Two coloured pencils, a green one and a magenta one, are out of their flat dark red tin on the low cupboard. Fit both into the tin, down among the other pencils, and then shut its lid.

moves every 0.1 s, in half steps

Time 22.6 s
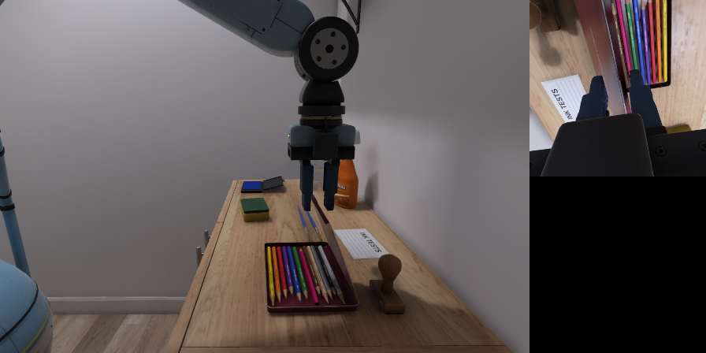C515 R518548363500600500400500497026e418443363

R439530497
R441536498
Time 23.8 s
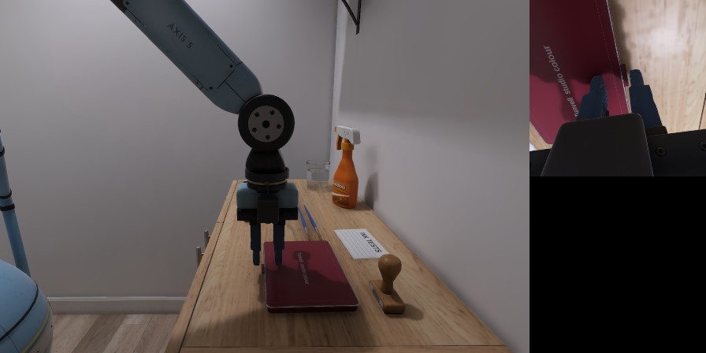C515 R499571362500600500400500497026e415440363

R497518501
R497514501
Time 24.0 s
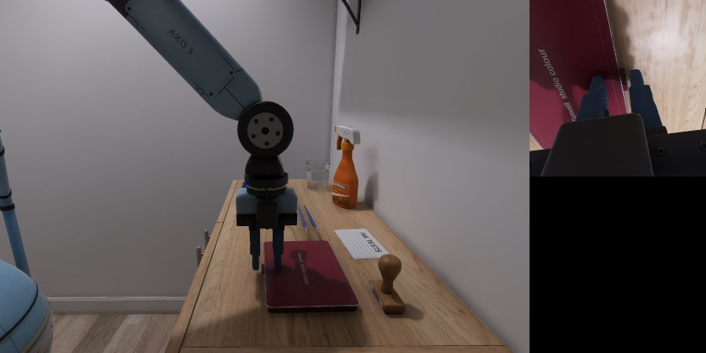C515 R499574362500600500400500497026e416440363

R498508499
hold
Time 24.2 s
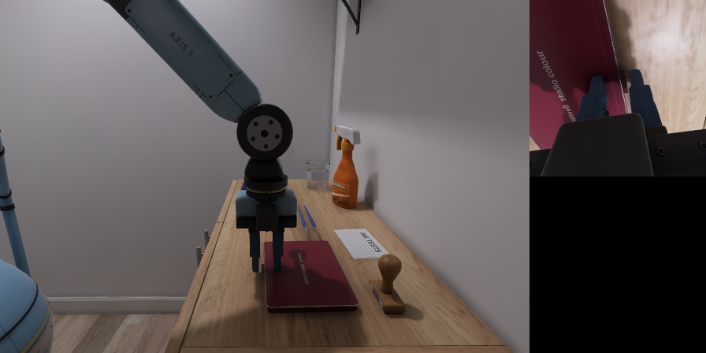C515 R499574362500600500400500497026e416441363

hold
R497482501
R497460501500500500540
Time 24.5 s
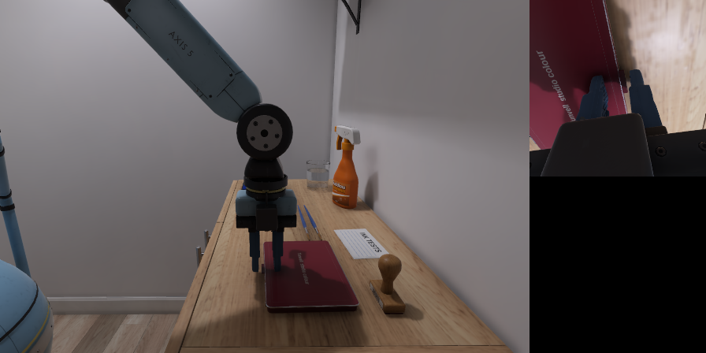C515 R499573362500600500400500497026e416440363

R490434501500500500540
R481422501500500500540
